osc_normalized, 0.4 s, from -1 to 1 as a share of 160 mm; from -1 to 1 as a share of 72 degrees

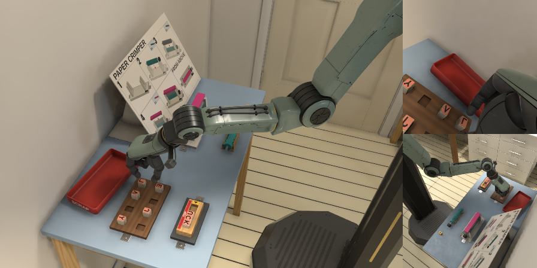R 555 417 73, 0 0 -100, 98 20 0, 18, tips 20 31 149, 20 82 150, 8 52 90, -13 49 80. Camera 50 1020 992, 34 -63 -69, -87 -50 3

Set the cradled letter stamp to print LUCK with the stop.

[0.108, -0.017, -0.003, -0.004, 0.001, 0.008, 0.70, 0.000, 0.000, 0.000, 0.000, 0.000, 0.000, 0.000, 0.000, 0.000, 0.000, 0.000, 0.000]
